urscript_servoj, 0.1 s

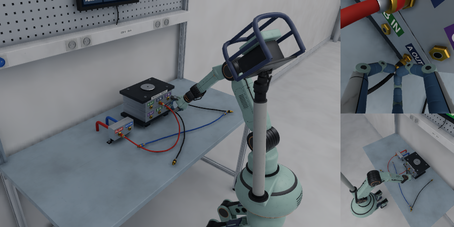R joints 19 22 106 84 17 -25, 592 -145 67, 67 4 -74, 26 -95 18, 5, tips 0 -13 133, 6 3 127, -10 7 133. Torso joints 201. Base. Camera -283 1257 1009, 46 -73 -51, -83 -55 4
servoj([0.3362, 0.3787, 1.8564, 1.4654, 0.3038, -0.4279])
rq_move(245)
set_thumb([0.000, -0.013, 0.133])
set_index([0.006, 0.003, 0.127])
set_middle([-0.010, 0.007, 0.133])
set_torso([0.201])
set_base([0.000, 0.000, 0.0000])

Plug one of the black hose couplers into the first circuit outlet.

servoj([0.3302, 0.4007, 1.8206, 1.4713, 0.2993, -0.4289])
rq_move(254)
set_thumb([0.000, 0.000, 0.125])
set_index([0.000, 0.000, 0.123])
set_middle([0.006, -0.004, 0.121])
set_base([0.000, 0.000, -0.0001])
